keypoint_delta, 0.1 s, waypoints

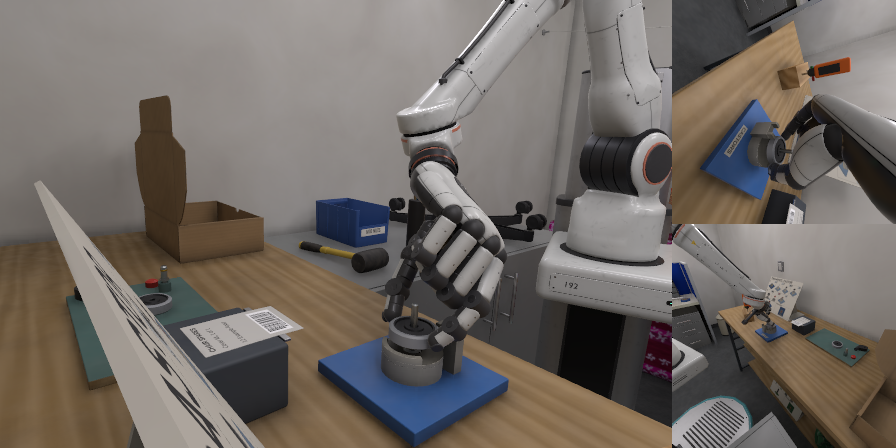R 102 211 459, -49 82 -31, 56 2 -83, 33, tips 21 28 176, 22 102 178, 9 64 90, -14 60 80, -31 59 72. Base. Camera 291, 1 21 98, 100 -3 0

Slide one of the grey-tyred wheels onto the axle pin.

R499503500511502487495500511t501513498i501487497m500500500r499499501l501499500 B500500500
